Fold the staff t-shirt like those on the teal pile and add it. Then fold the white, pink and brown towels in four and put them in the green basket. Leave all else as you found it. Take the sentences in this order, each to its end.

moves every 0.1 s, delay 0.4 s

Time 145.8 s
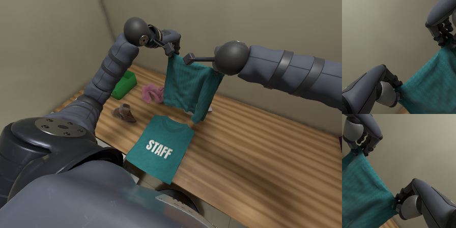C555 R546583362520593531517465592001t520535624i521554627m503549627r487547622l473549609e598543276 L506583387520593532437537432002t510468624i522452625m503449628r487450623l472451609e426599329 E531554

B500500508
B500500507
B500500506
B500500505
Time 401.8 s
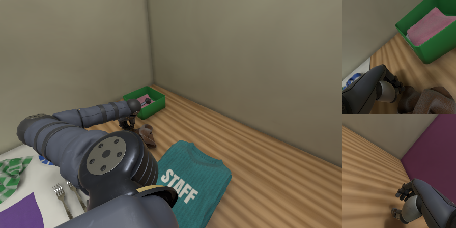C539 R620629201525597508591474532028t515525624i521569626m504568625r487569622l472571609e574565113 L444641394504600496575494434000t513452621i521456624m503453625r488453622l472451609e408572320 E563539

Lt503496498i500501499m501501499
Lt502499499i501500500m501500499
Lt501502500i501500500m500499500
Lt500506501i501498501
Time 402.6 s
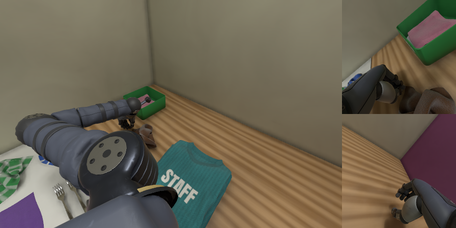C539 R620629201525597508591474532028t515525624i521569626m504569625r487569622l472571609e574565113 L444639394504600497575495434000t513455621i523452625m503451625r488449622l472447609e407572320 E563539

L504499498501496501500i499489500r500493500l500493500
L504499498501496501500t501502501i499493499m501496500
L504500498501497502500t501500501i499496500
L503500499501498502500i499499499
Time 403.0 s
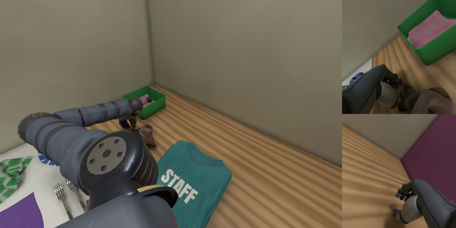C539 R620629201525597508591474532028t515525624i521569626m504569625r487569622l472571609e574565113 L445639394502600498578497437019t513472623i524439627m503436626r488435622l472435609e408572322 E563539

L502500499
Lt501499500m500501499
Li499501499
L500501500
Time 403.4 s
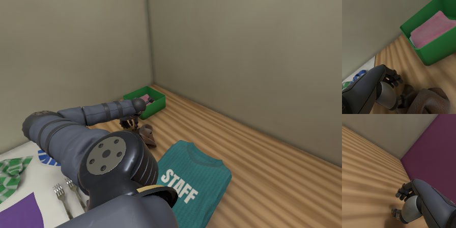C539 R620629201525597508591474532028t515525624i521569626m504569625r487569622l472571609e574565113 L446638393500600500580500441027t514474624i522432626m503432626r488433622l472431610e409572324 E563539

L500502500
L501507500e501505500
L503512499500499500500
L503515498
L503514498
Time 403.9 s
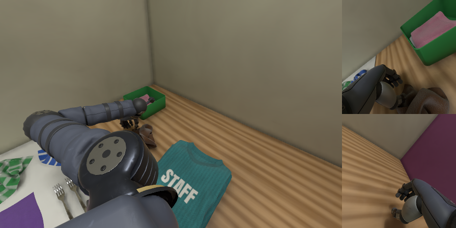C539 R620629201525597508591474532028t515525624i521569626m504569625r487569622l472571609e574565113 L447638393500600500581500441025t514474624i521434625m504433625r488433622l472431610e409572324 E563539

L502509499
hold
L500501500
hold
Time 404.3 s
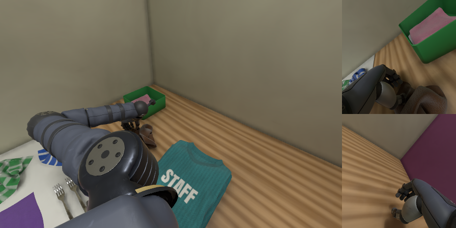C539 R620629201525597508591474532028t515525624i521569626m504569625r487569622l472571609e574565113 L448643392500600500581500441025t514473624i521434625m504433625r488433622l472431610e411573325 E563539

Lt501500501
L500503500
L500506500
L500506500
hold
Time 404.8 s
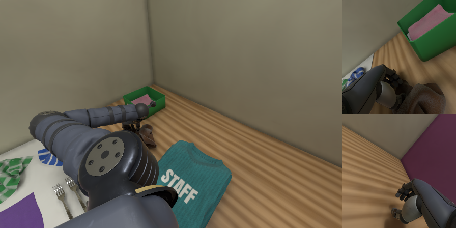C539 R620629201525597508591474532028t515525624i521569626m504569625r487569622l472571609e574565113 L448645392500600500581500441024t514473624i521434625m504433625r488433622l472431610e411573326 E563539

L499502500
L499503500t501501500
hold
L500503500
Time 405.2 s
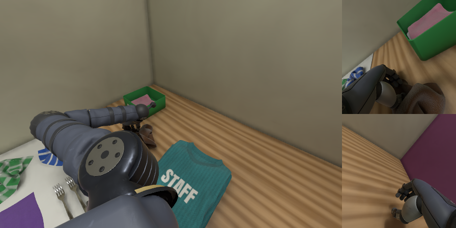C539 R620629201525597508591474532028t515525624i521569626m504569625r487569622l472571609e574565113 L448646392500600500581500441024t515472625i521434625m504433625r488433622l472431610e411574326 E563539

L500504500
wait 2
Lt500496500i500504500m500504500r500506500l501506500
hold
Lt500495500m500505500r500506500l500506500
Lt500495500i500504500m500505500r500506500l500506500
Lt500495500i500504500m500505500r500506500l500506500
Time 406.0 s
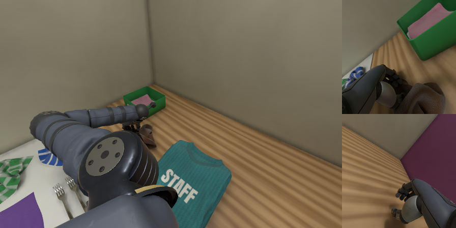C539 R620629201525597508591474532028t515525624i521569626m504568625r487569622l472571609e574565113 L448646392500600500581500441024t515473624i521434625m504433625r488433622l472431610e411574326 E563539

Lt500495500i500504500m500505500r500506500l500506500
L499504500t500494499i500504500m500505500r500506500l500506500
Lt500493499i500504500m500505500r500506500l500506500
Lt500493499i500505500m500505500r500506499l500506499
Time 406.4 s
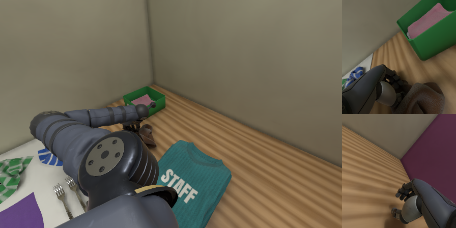C539 R620629201525597508591474532028t515525624i521569626m504569625r487569622l472571609e574565113 L448646392500600500581500441014t515469625i521439625m504440625r487442622l472441610e411574326 E563539

Li500505500m501505500r500506499l500505499
L499504501t501495500i500505500m501505500
Lt501495500i500505500m500505500
L499504500t501499500i500505499m500505500
